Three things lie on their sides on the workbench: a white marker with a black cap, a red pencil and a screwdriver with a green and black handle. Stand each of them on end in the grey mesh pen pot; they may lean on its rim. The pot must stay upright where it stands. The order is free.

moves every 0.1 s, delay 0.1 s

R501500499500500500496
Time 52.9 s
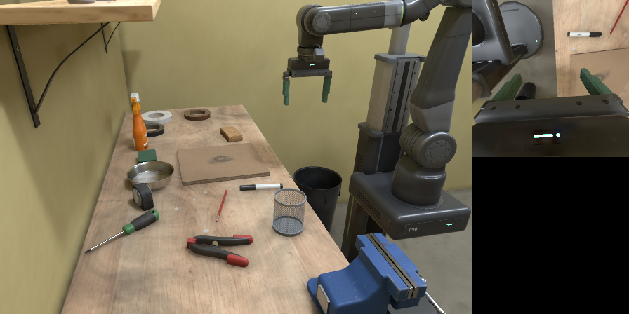C526 R549578496500600500402500482110e639499484

R494502495499502501500
R483506489498504501489
R471510483497507502500
R461513478496509503491
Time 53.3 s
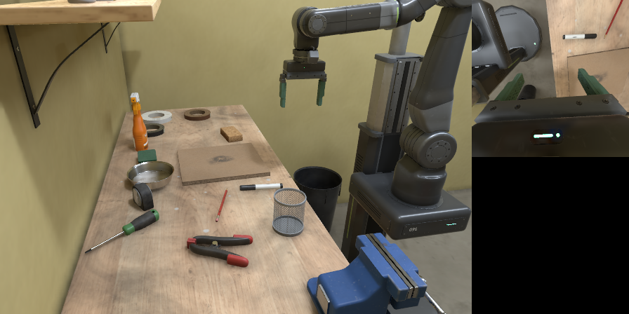C526 R544580493499600498401499486099e636499484

R457515475495510503500
R455516473495511503493
R454515473495512503500
R454515473495511504493
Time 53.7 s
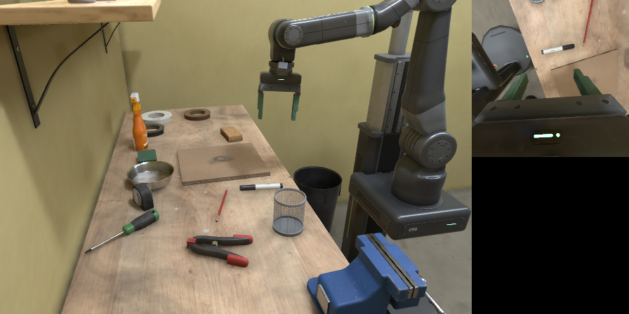C526 R524587482494599492400495503086e619502481

R454515474495511504500
R455515474495512504493
R454515474495511504500
R454515474494511504493
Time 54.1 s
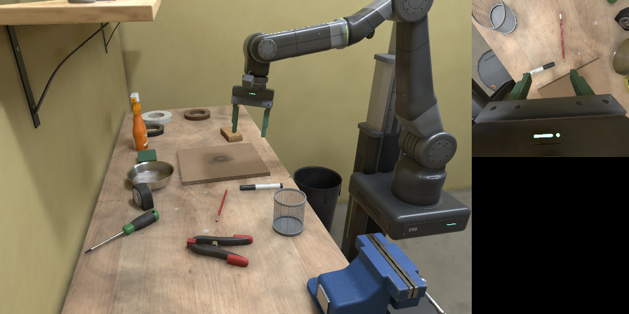C526 R503594470488598486403491521072e602507477

R454515474494511504500
R454515474495511504495
R454514474495512504500
R454514474495512504500
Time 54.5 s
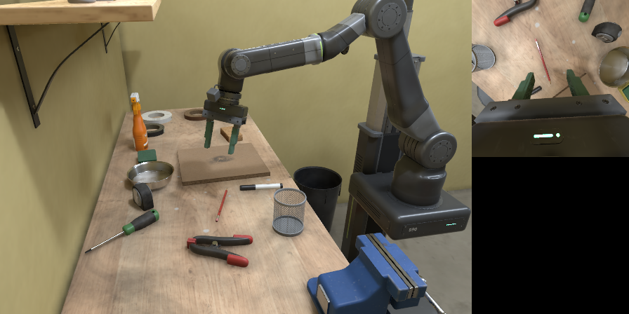C526 R485600460481596482407489536060e585516473

R454515474495511504500
R454516474495511504500
R454518475494511504500
R455520475494511504500
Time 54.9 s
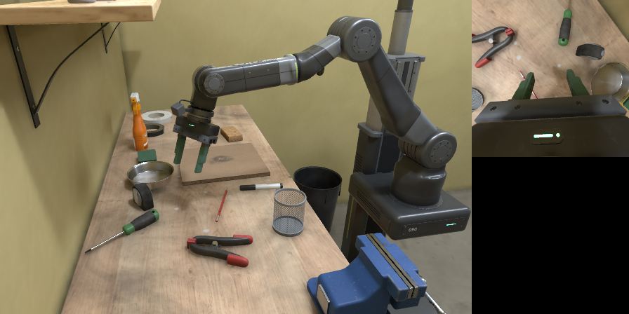C526 R462608447472594478417488554060e570528467

R459522478495511503500
R464523481496510503500
R473523485496509504500
R483523491497507503500
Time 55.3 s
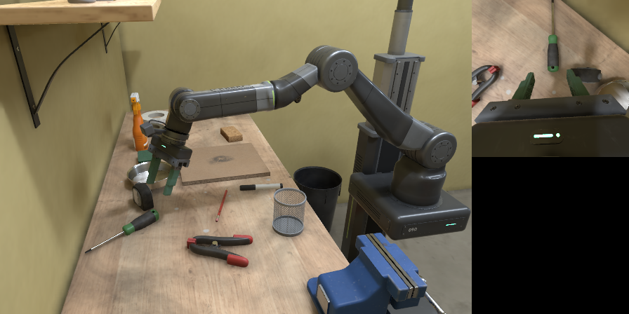C526 R444619438466591477427489567060e557545461

R492515496498504502500
R498506499
hold
hold
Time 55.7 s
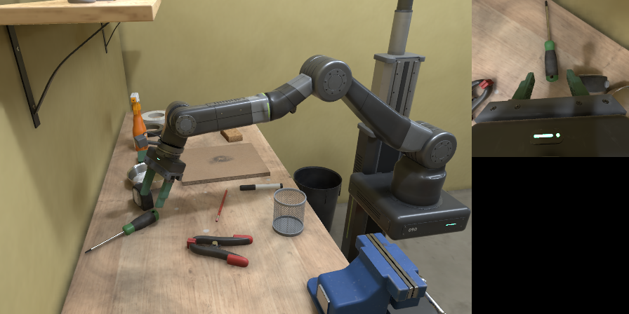C526 R441625436462590476430490571060e553550459

hold
hold
hold
R502498500
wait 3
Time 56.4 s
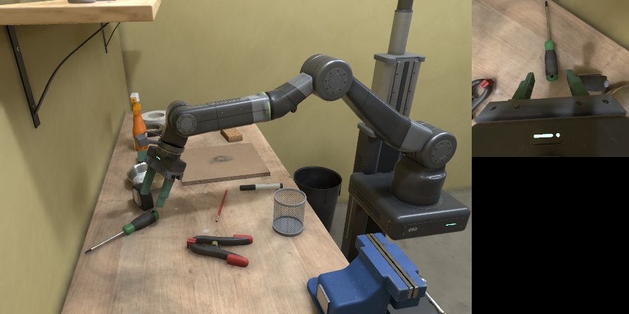C526 R441624436462589476430490571060e554550459

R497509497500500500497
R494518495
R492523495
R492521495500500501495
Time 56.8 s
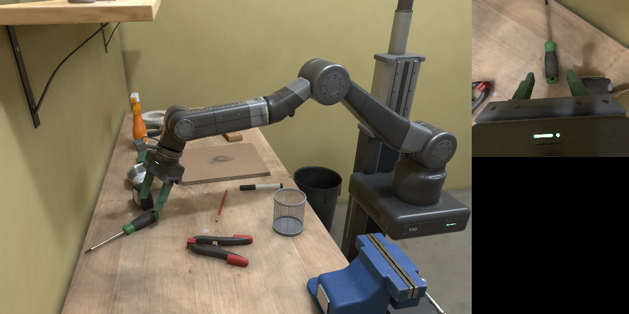C526 R440629435463590476430490571057e552553458

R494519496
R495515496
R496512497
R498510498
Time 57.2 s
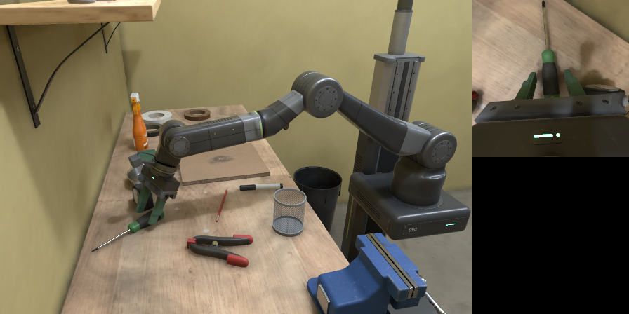C526 R436637433462589476430489571052e548561457

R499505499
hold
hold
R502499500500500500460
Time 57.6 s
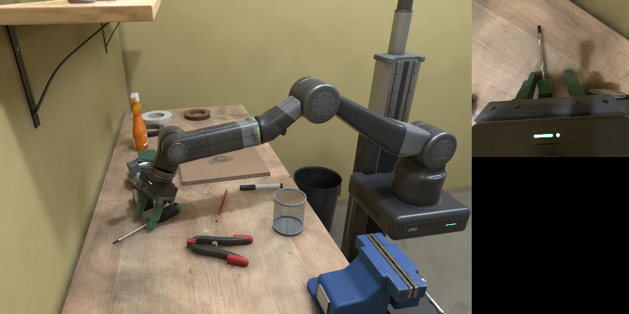C526 R435640433462589476430489571052e547563456

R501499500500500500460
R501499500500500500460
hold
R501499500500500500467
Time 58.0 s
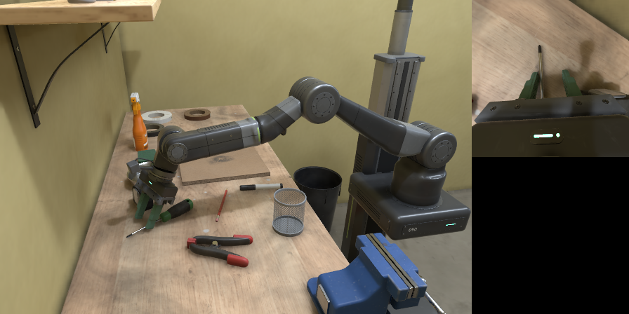C526 R435640433462589476430490571033e547563456

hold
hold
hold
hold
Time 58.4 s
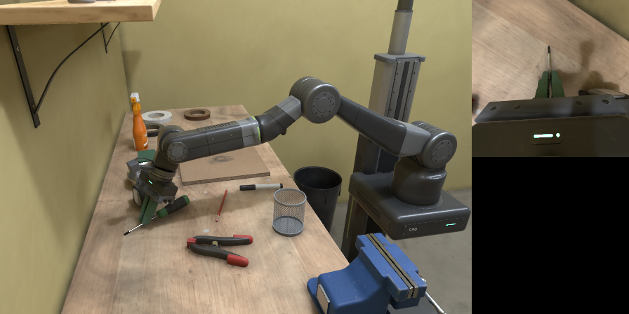C526 R435640433462589476430490571005e547563456

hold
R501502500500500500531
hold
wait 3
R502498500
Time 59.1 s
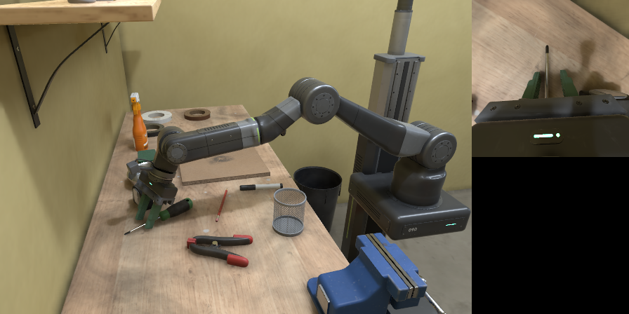C526 R435641433462589476430490571036e547564456

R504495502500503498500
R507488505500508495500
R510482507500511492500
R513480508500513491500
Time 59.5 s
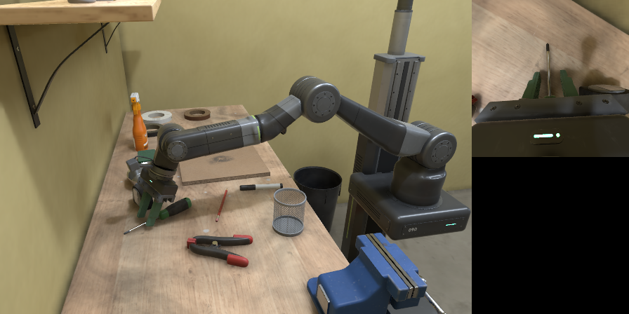C526 R436638434464591478434492575036e548562456

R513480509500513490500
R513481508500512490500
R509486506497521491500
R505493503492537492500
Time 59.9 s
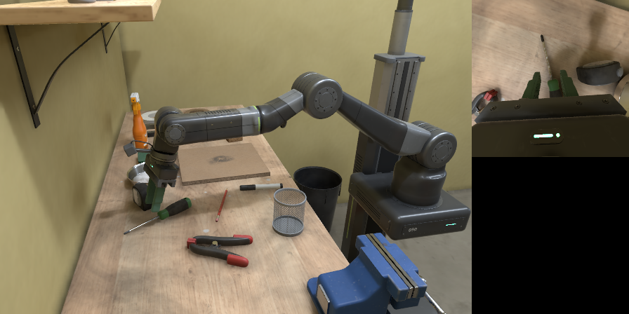C526 R441630437474595484449501586036e548560457

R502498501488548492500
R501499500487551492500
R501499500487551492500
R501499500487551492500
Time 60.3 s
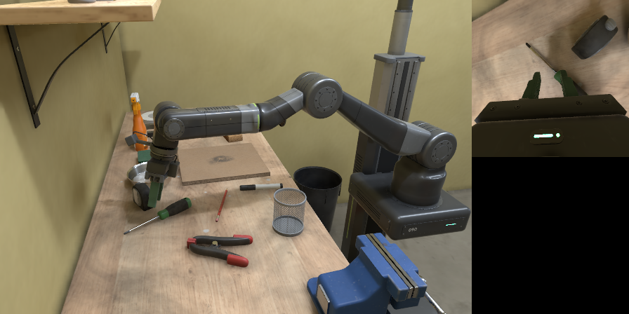C526 R442628438476596485504516599036e548560457

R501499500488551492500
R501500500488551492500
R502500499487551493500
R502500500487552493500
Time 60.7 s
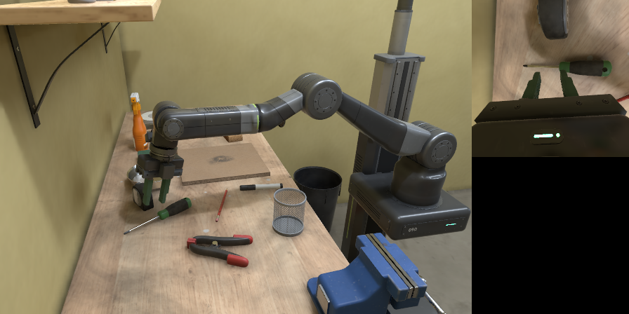C526 R442628438477596485580528553036e548561457

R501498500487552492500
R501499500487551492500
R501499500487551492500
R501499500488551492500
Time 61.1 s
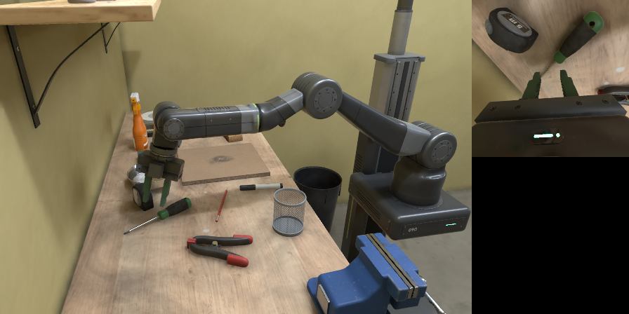C526 R442628438476596485595519475036e548560457

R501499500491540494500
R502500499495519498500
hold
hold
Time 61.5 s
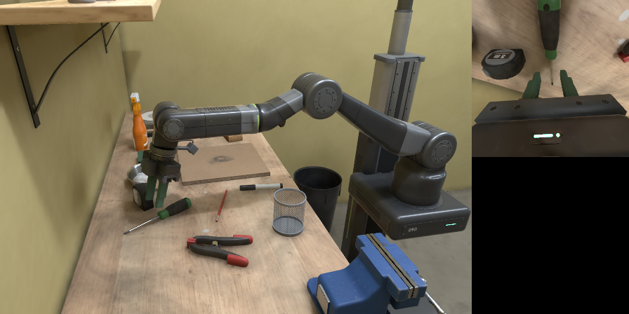C526 R442628438476596485567505426036e548560457

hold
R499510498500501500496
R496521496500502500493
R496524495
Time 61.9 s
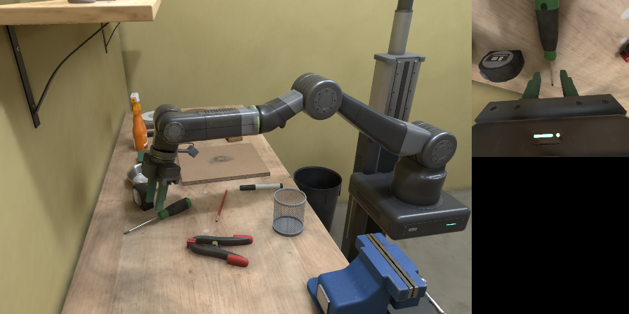C526 R442631437476596485566505425036e548561456

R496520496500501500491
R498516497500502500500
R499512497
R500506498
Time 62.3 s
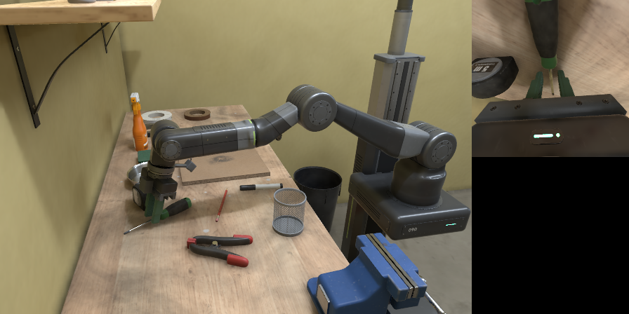C526 R440640436476596486565505424027e545568455

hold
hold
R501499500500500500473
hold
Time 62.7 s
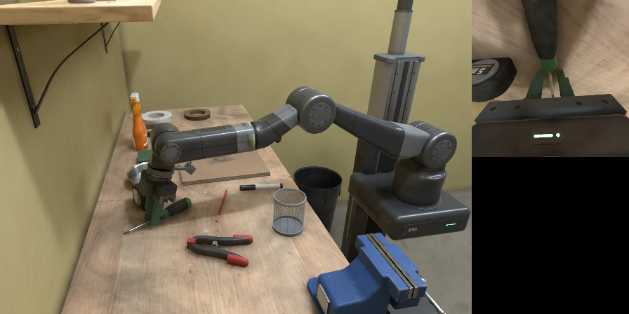C526 R439641435476596486565505424027e545569455

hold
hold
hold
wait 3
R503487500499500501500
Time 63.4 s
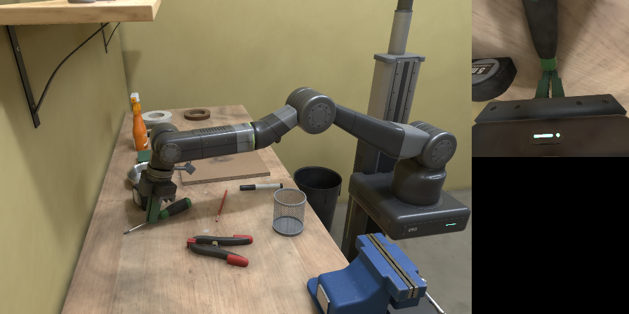C526 R439641435476596486565505424005e545570455

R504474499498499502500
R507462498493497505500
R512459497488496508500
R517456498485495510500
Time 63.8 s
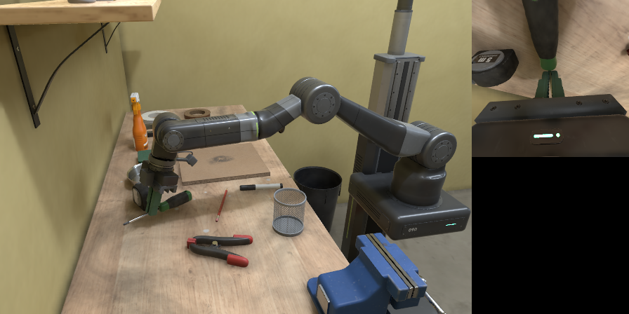C526 R440634435474595483565504425005e548560456

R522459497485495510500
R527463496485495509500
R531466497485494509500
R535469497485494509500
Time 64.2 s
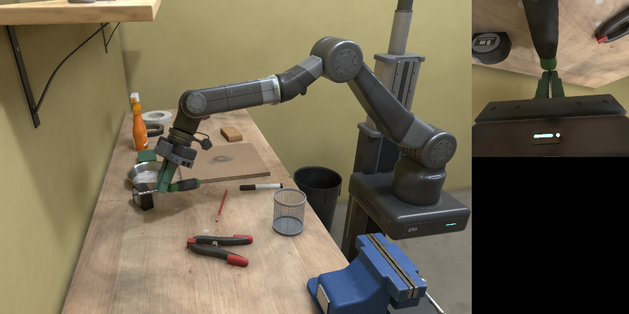C526 R450614433461582458571497430005e562537465

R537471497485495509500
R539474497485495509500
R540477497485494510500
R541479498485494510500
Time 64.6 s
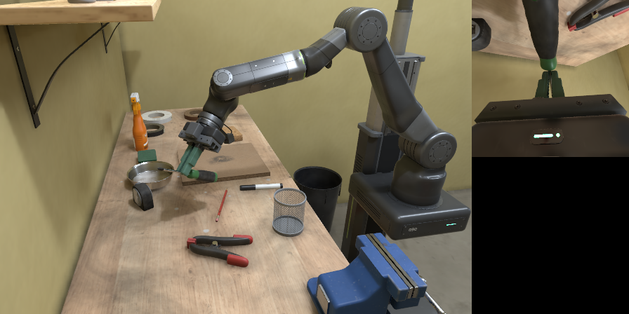C526 R463603432455566440576493436005e577522473

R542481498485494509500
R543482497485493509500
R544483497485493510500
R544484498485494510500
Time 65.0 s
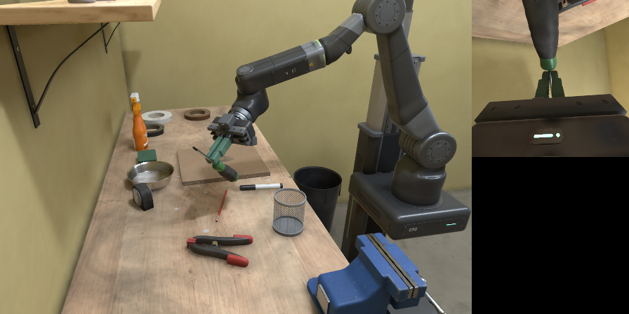C526 R484593432452540422583492445005e588513480

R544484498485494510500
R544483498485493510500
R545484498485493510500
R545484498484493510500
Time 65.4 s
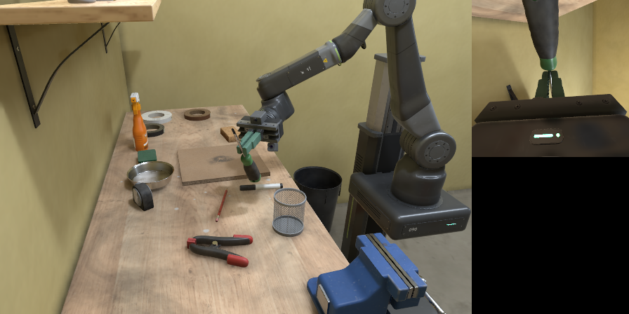C526 R503586431455515412588493453005e596510484

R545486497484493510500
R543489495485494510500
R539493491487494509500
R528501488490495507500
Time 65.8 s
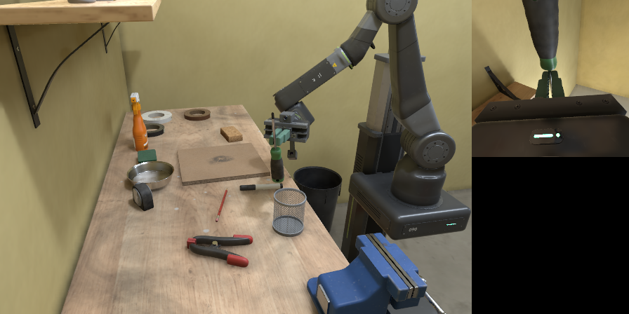C526 R522580430462488408592497462005e597509486

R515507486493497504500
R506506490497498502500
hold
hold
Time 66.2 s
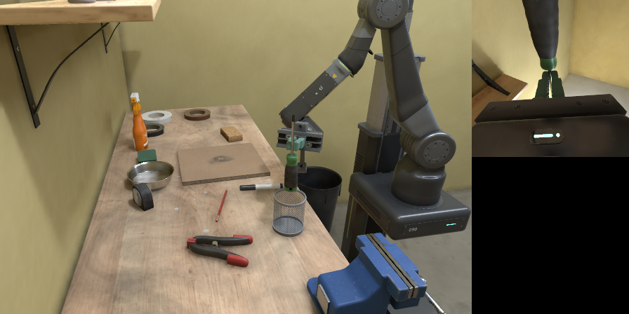C526 R529582426467476409594500466005e592512485

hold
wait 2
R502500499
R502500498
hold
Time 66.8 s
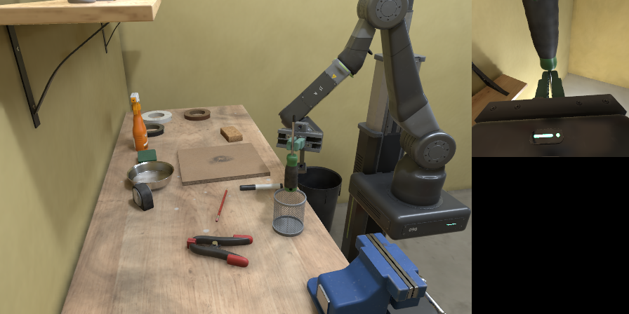C526 R530582426467476409594500466005e591512485

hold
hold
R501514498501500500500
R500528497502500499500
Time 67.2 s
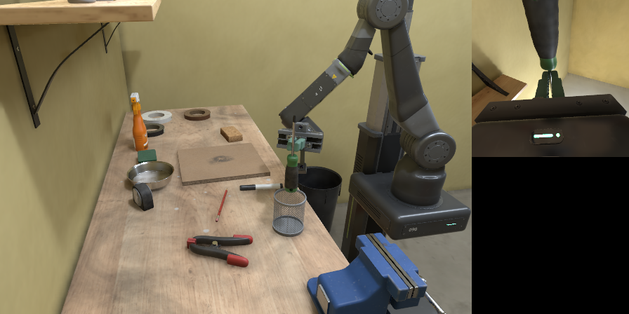C526 R530583425467476409594500466005e591512485

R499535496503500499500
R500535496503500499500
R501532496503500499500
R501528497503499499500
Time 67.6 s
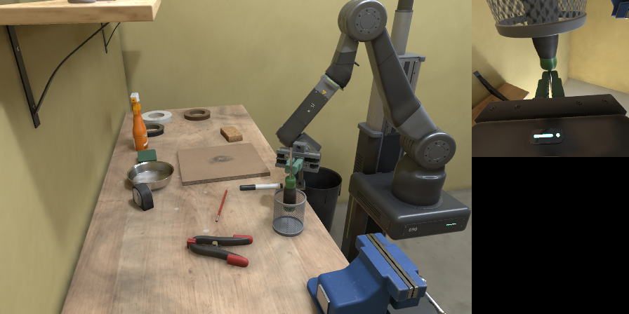C526 R529598424467480408594500466005e580519484

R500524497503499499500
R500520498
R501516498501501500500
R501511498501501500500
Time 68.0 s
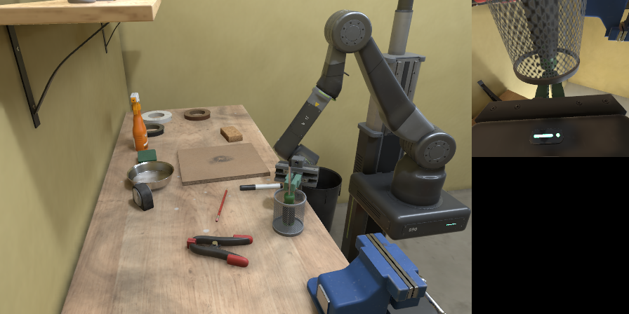C526 R529609423467484407594500467005e571526484

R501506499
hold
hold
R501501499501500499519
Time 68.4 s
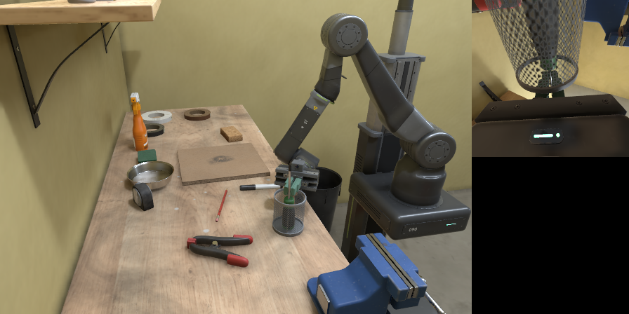C526 R529610423467484407594500466005e569528483

hold
hold
hold
R502499502500500501504
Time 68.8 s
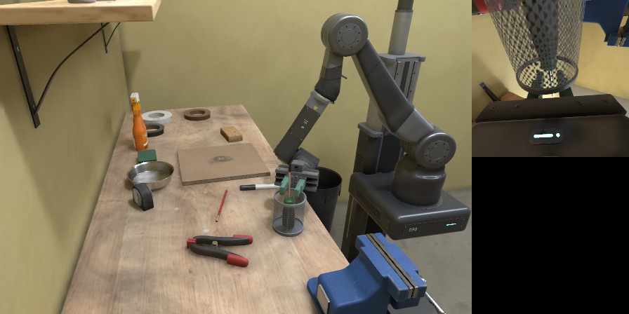C526 R529611423466485407594500466024e569528483

R505498510
R508497520500500500517
R510496526
R511496526
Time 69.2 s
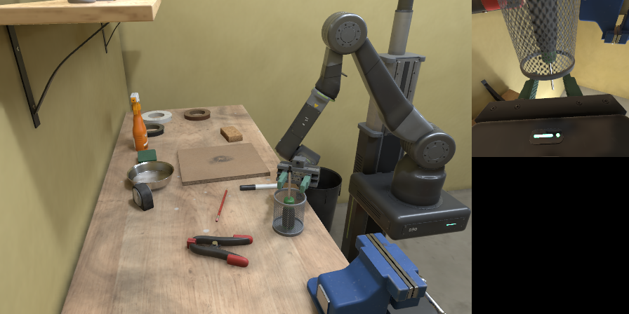C526 R531610429466485407594500466045e570527487

R507498516
R503499505
hold
hold
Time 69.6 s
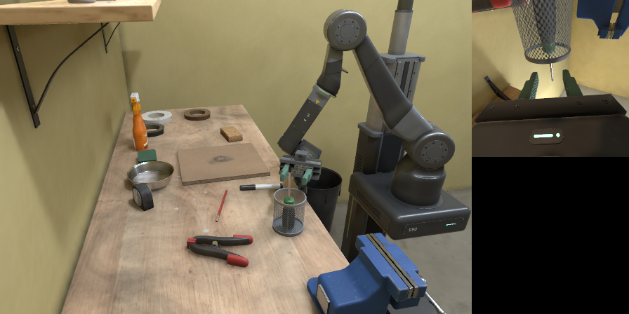C526 R533609435466485407594500466045e571526492

R499493501507497503500
R497487503514494506500
R496485506516494507500
R495487507515494507503
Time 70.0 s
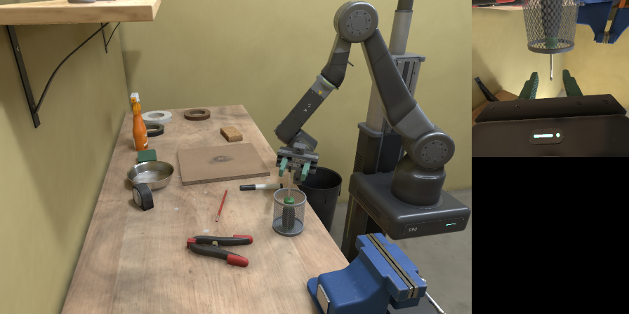C526 R532606436473495404596510472045e578520491

R494488507515493507500
R493488508515492506500
R492489510515492506500
R492491511514491507504
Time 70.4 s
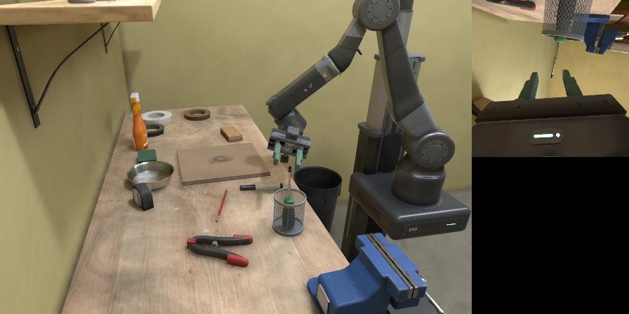C526 R529601439482513403596523485045e589513490

R491492511514490507500
R490493511514490507500
R491494512513490507500
R490496513512490506500
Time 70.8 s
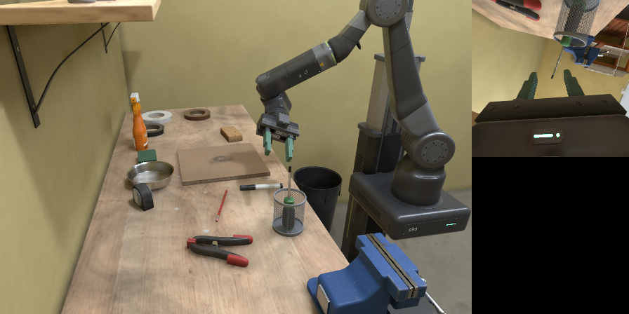C526 R524597446495535406593535508049e594511489

R489497514512489506500
R490498514512488506503
R490499515512488506500
R489500515512488506500
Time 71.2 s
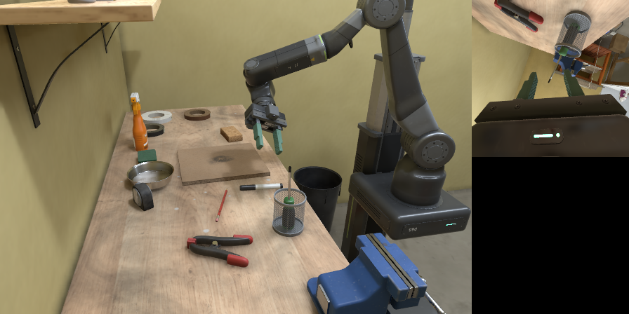C526 R519596452507551414586540531049e592512488

R489501515512487506500
R489502515511487505504
R489503515510486504500
R490505515510486504500
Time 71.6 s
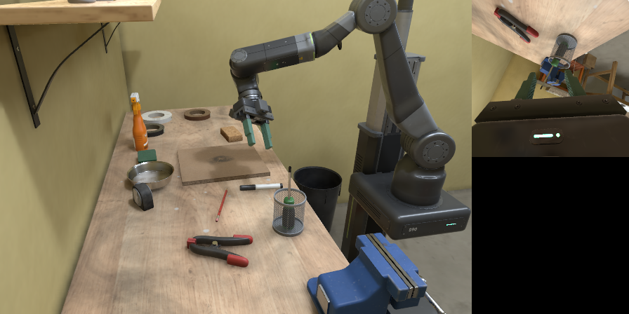C526 R513597460518566427575539554053e587515487

R490507514510486504500
R491509514510485504500
R491512514510485503500
R492514513510485502500
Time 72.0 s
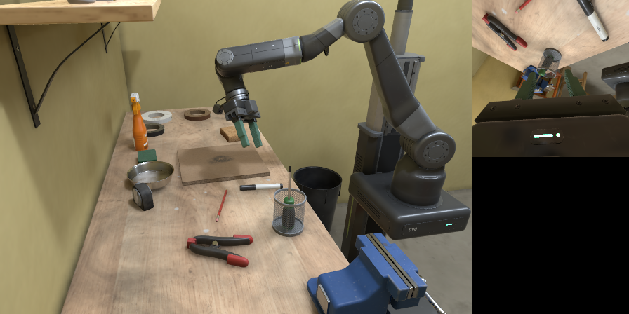C526 R508601467529577443558533575053e579519485

R493515511509485502500
R494517510509485502500
R496518509509484501500
R498518508508484500500
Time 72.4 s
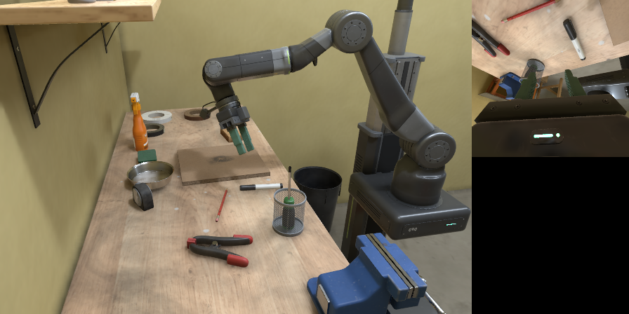C526 R505608472538585463538523590053e571526482

R499519507508484500500
R499519506508484499500
R500519505508484499500
R500520505508484499500
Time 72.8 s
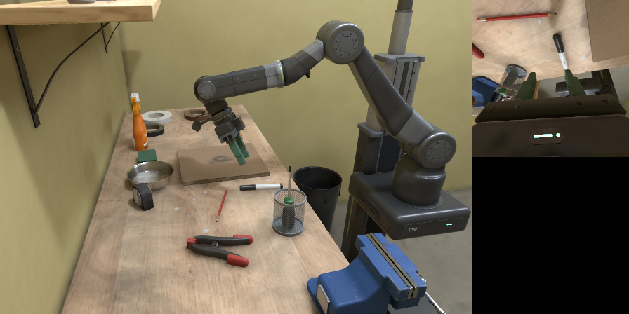C526 R504615475545587481517513598053e565532478

R501519504508484498500
R501517503507485497500
R501510502505491498500
hold
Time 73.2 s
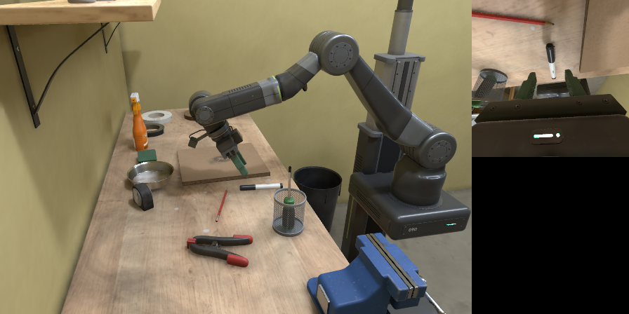C526 R504625477550586504492501600053e560537472

hold
hold
hold
R501510499500500500497
R502520499500500500493
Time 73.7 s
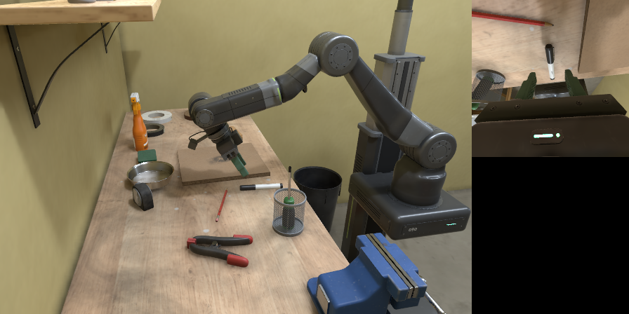C526 R504625477550586505491500600053e560538471

R502523500
R501521500500500501496
R501519500
R501517499
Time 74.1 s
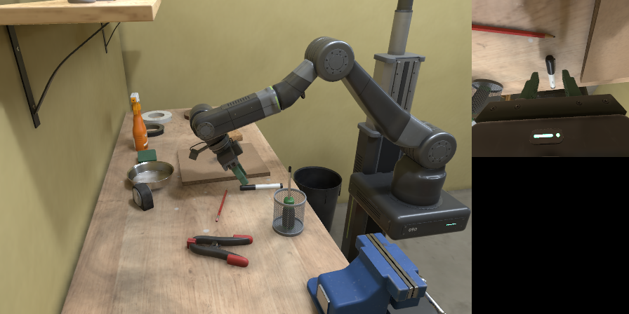C526 R504634477550587505491500600043e557541471

R501513499
R501510499
R501505500
hold
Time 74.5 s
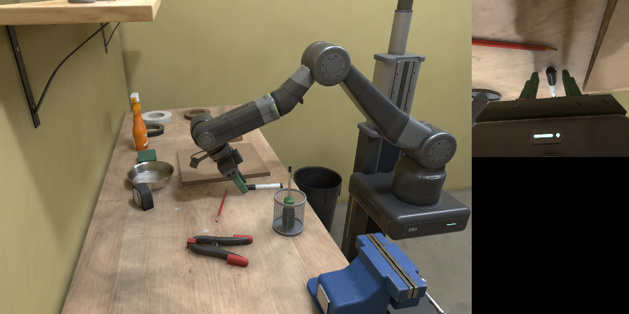C526 R504641477550587505491500600043e555544470

hold
R501499499500500500460
R501500499500500500460
R501500500500500500460
R501499500
